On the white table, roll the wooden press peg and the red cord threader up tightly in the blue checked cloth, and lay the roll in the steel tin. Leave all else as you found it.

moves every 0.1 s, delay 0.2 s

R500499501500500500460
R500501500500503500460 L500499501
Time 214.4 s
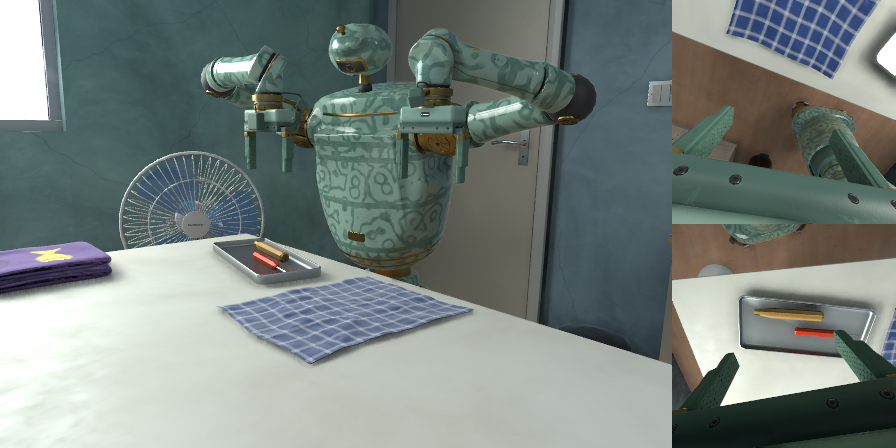C510 R464520544500600500573500432110e424466605 L542519490500600499427501568110e611482507

R501504499500507500460
R501508498500513500469
R501511497500521500500
R501514496500526500500
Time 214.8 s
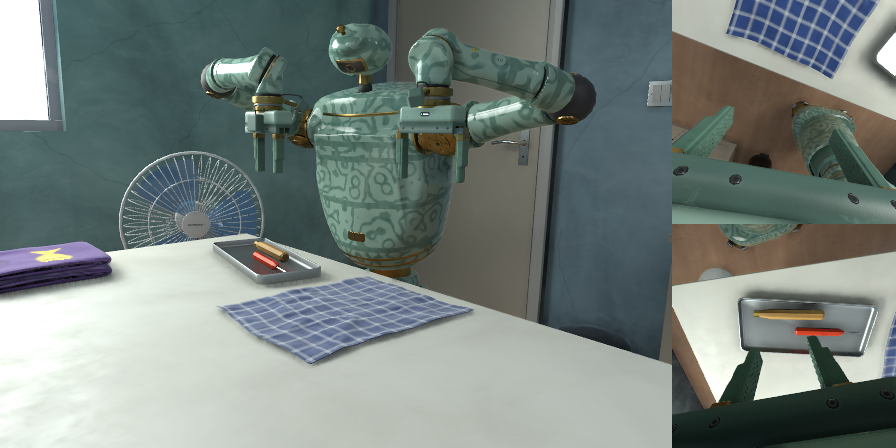C510 R464521543500600500568500427040e424466604 L542519490500600499427501568110e611482507

R501516495500528500500
R501516495500529500500
R501516495499529500500
R502516495499529501500
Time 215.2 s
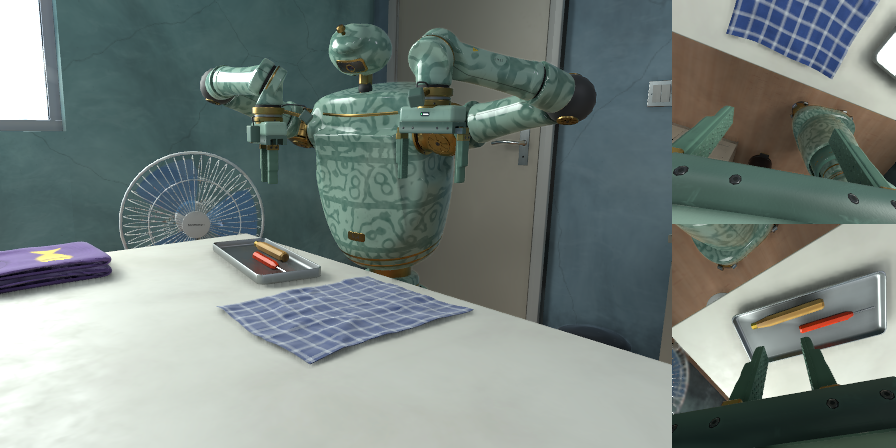C510 R464528541501600501531501405039e424472601 L542519490500600499427501568110e611482507

R502516496500529501500
R501517496500530500500
R501516495499530500500
R501516495499529500500
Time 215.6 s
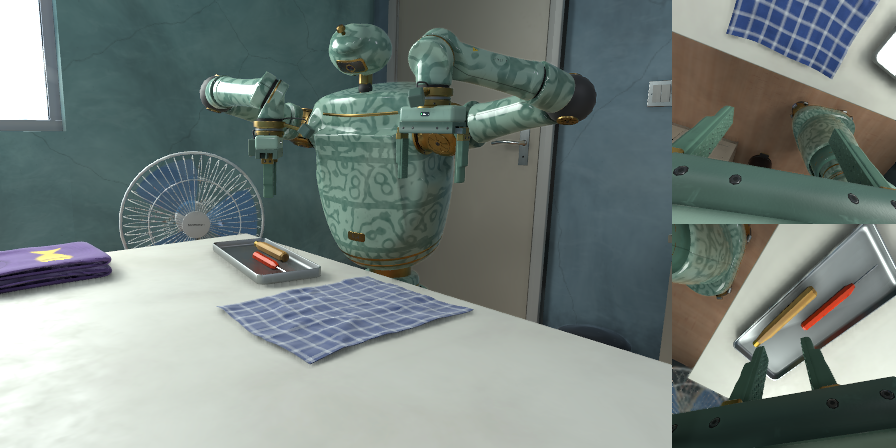C510 R465535539500600501493501400039e424476599 L542519490500600499427501568110e611482507

R501516495500529500500
R502516495500529500500
R502516495499529500500e501518495
R501515495499528500500
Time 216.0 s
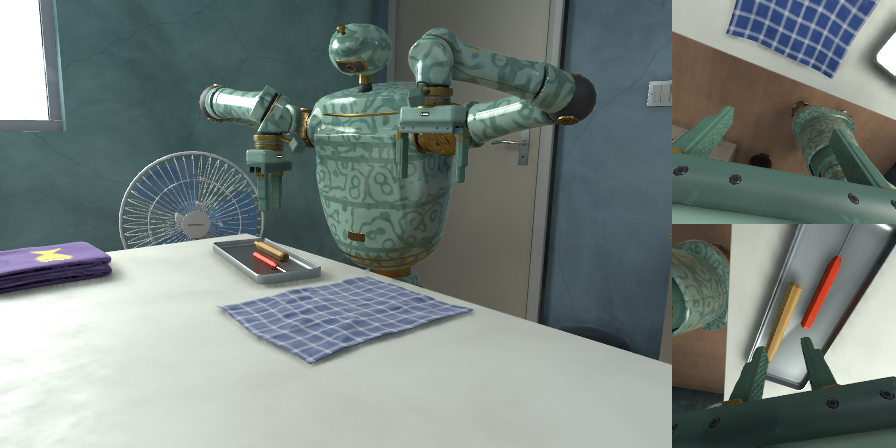C510 R465542537500600501451501413039e424482597 L542519490500600499427501568110e611482507

R501515496500527500500
R501513497500523500500
R501509498500516501500
R500504499500509501500
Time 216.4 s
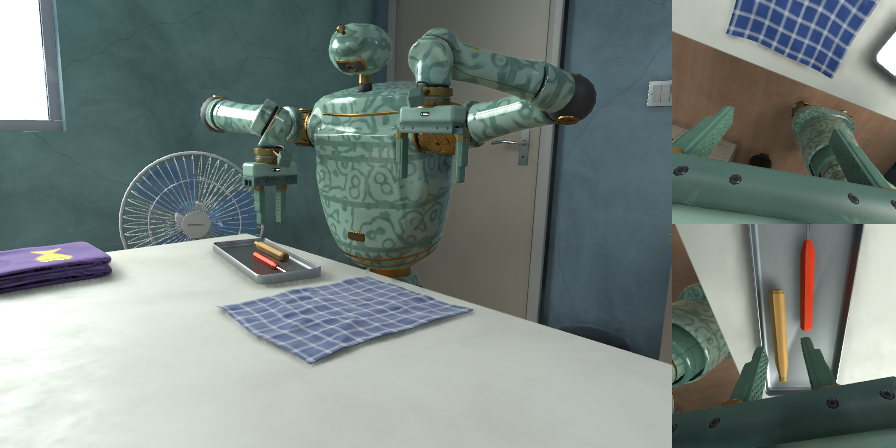C510 R466549534500600500421501439039e425489595 L542519490500600499427501568110e611482507

hold
hold
hold
hold
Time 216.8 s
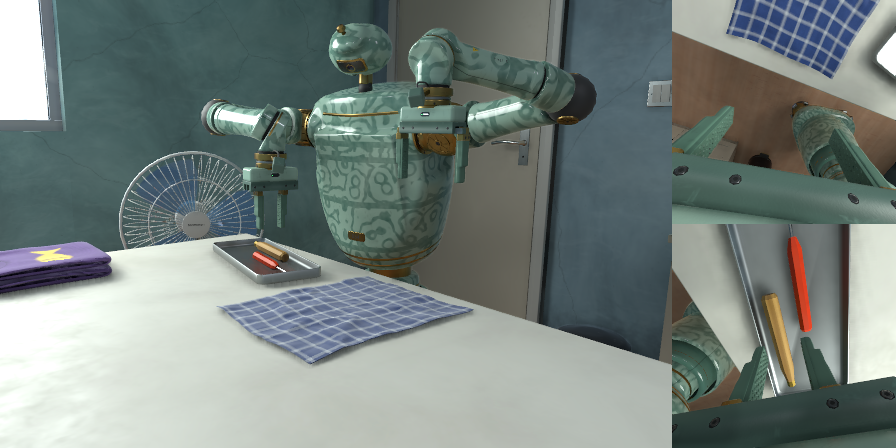C510 R466550534500600501414500449039e426491594 L542519490500600499427501568110e611482507

hold
R501499501
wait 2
R500500501499500500494
R500505503
R499511506500501500500
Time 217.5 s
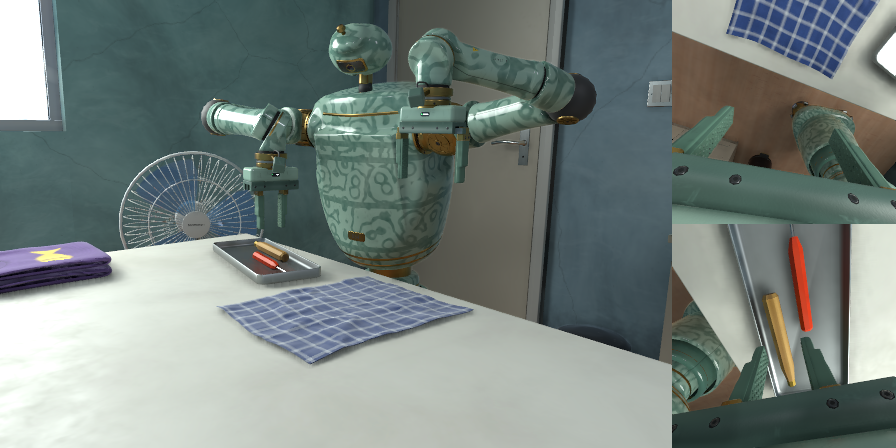C510 R466550534499600500414500449037e425491594 L542519490500600499427501568110e611482507

R499520510
R499526512500501499500
R500526510500501499500
R500523507500501500500
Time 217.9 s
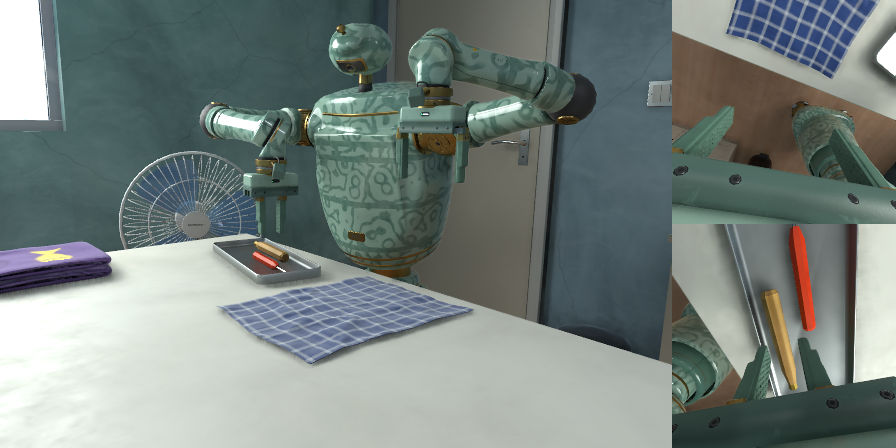C510 R466557537500600500414500450033e423496596 L542519490500600499427501568110e611482507

R500516503 L501500500
R500510501
R500504500
hold
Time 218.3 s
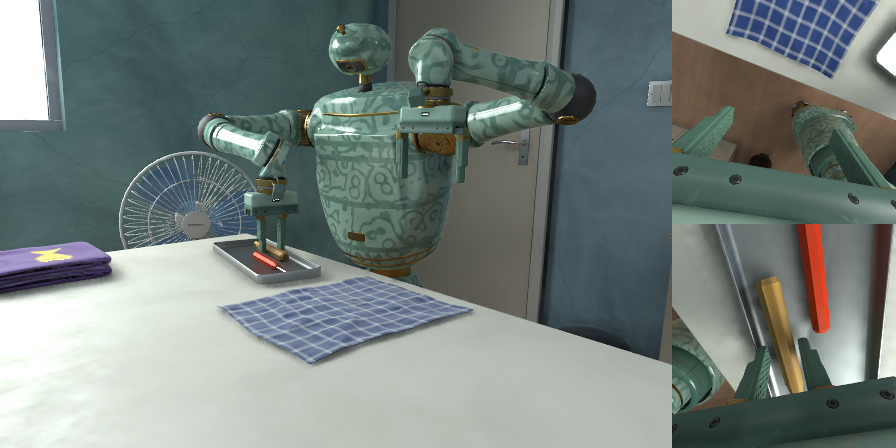C510 R465565539500600500413500451033e422500597 L542519490500600499427501568110e611482507

hold
R501500501
R501502501
R500504501
R500505500
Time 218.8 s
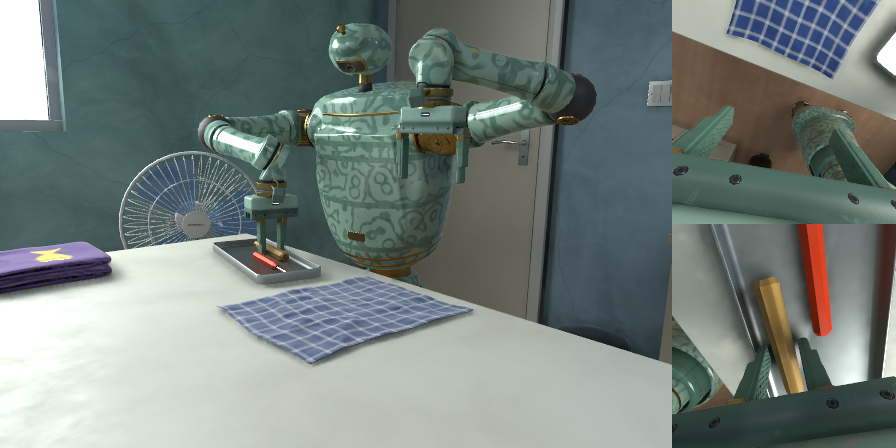C510 R466566539500600500413500451033e423501597 L542519490500600499427501568110e611482507

R500505500
R500499501
hold
hold
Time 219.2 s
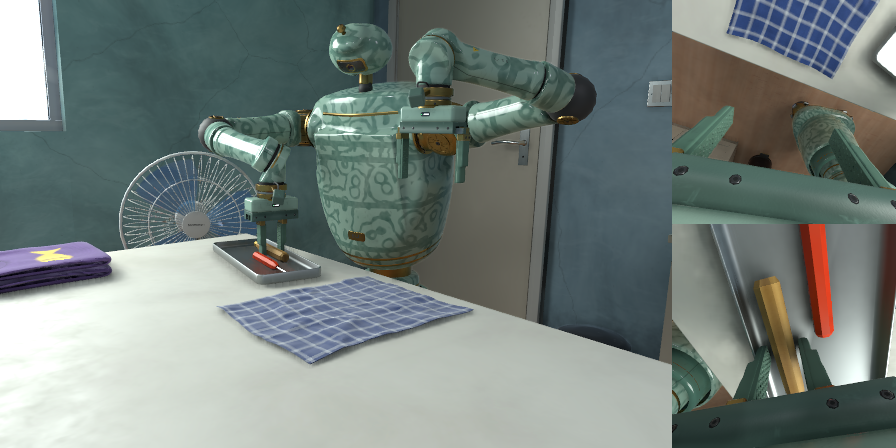C510 R466567539500600500413500450033e423501597 L543519490500600499427501568110e611482507

hold
hold
R500500500
R500499500
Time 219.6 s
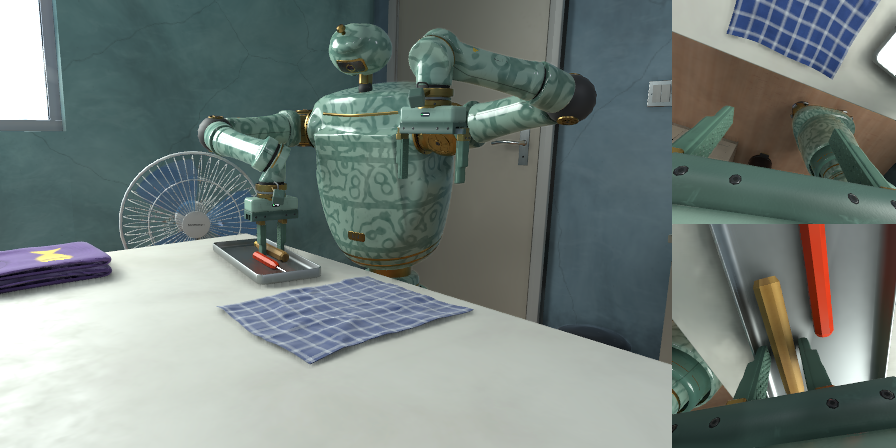C510 R466567539500600500413500450033e422501597 L542519490500600499427501568110e611482507

R500497500
R500496500500500500484
hold
hold
hold
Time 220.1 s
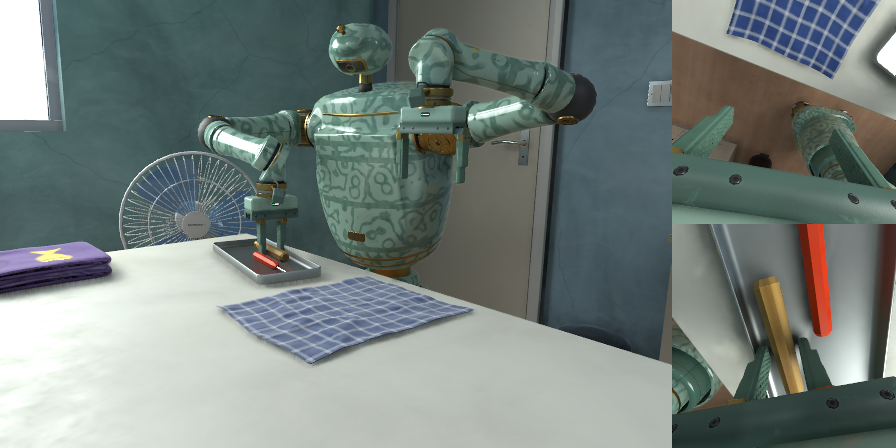C510 R465566539500600500413500451022e422500597 L542519490500600499427501568110e611482507

hold
R501499501500500500494
hold
R500499500
hold
R500497500
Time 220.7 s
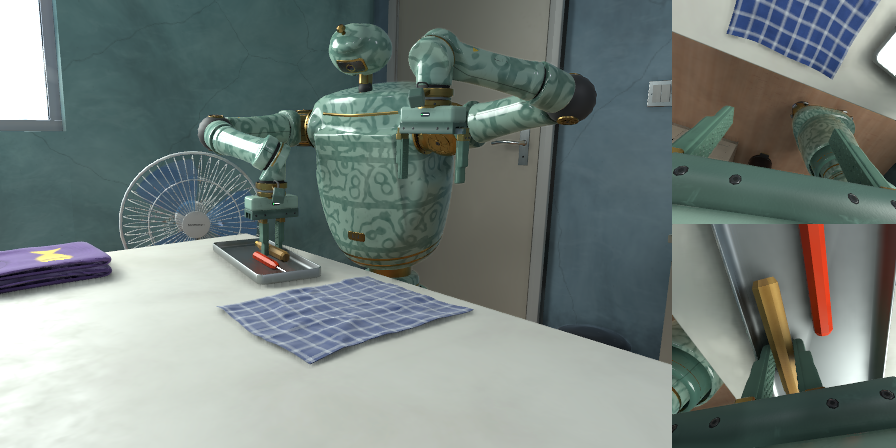C510 R466566539500600500413500451022e422500597 L542519490500600499427501568110e611482507

R500491501
R500483501
R500474500
R501471500
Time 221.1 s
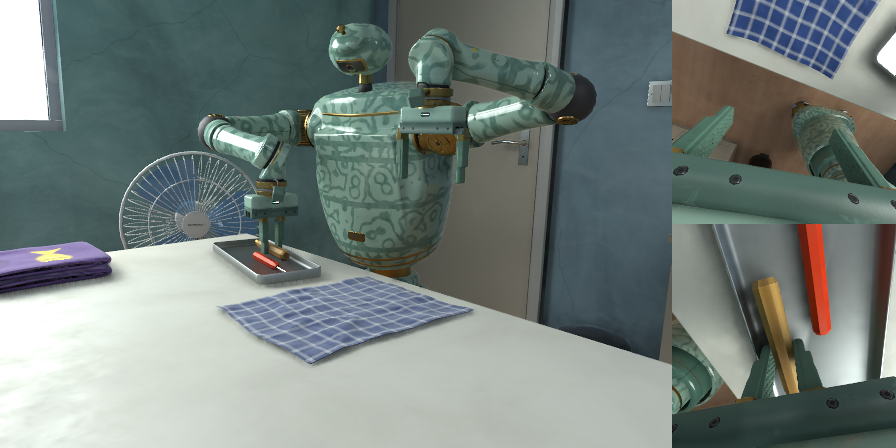C510 R465565539500600500413500450022e422499597 L542520490500600499427501568110e611482507

R501475500
R500484500
R500492501
hold
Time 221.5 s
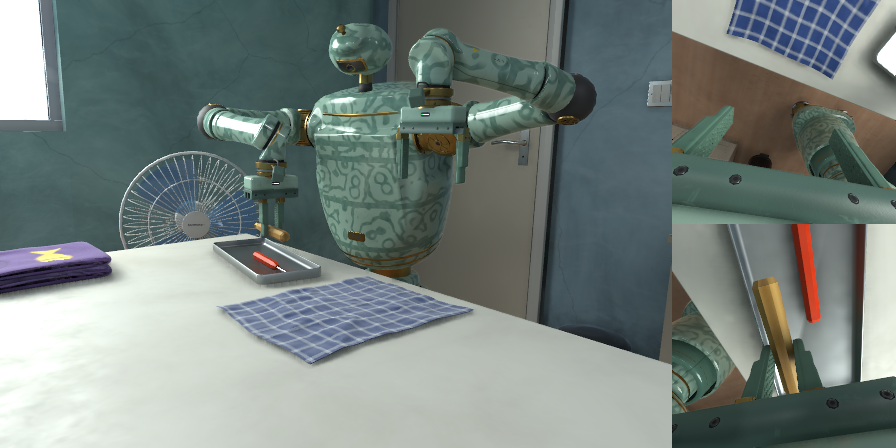C510 R466554539500600500413500450022e422493597 L542519490500600499427501568110e611482507

hold
R500500500
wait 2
B500501500
B501506499
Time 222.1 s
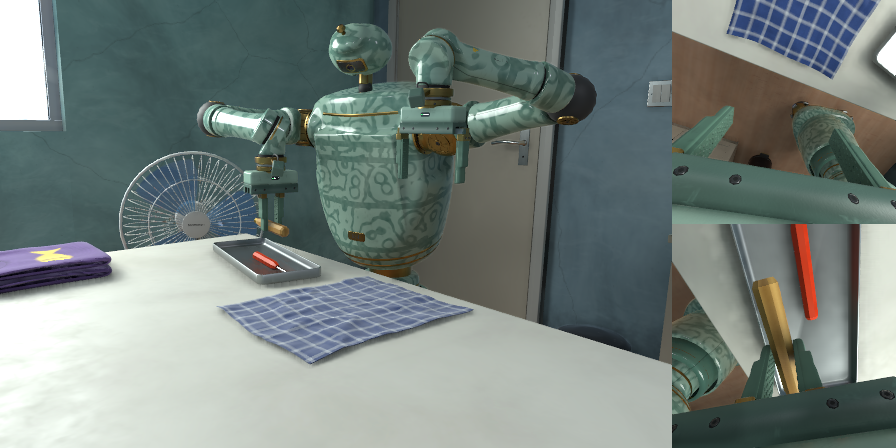C510 R465553539500600500413500450022e422492598 L542519490500600499427501568110e611482507

B503514497
B504522495
B505530494
B507537492
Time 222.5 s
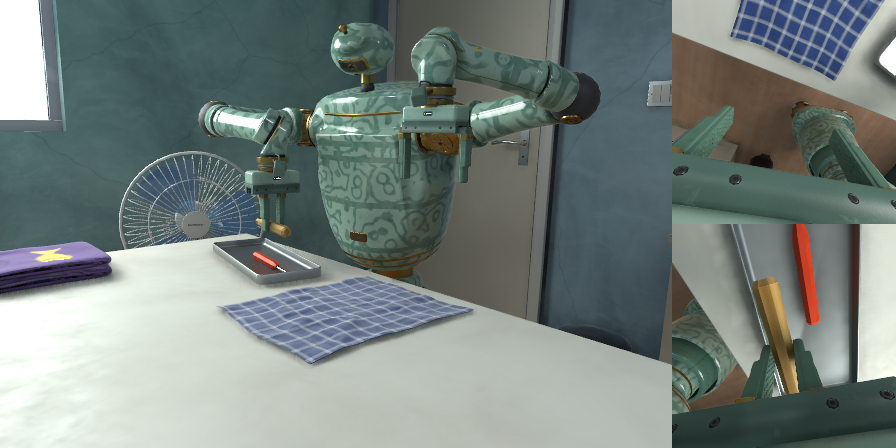C510 R468553535500600500413500451022e425492594 L544519486500600499427501569110e613482502

B508543491
B509549490
B510554489
B511558487
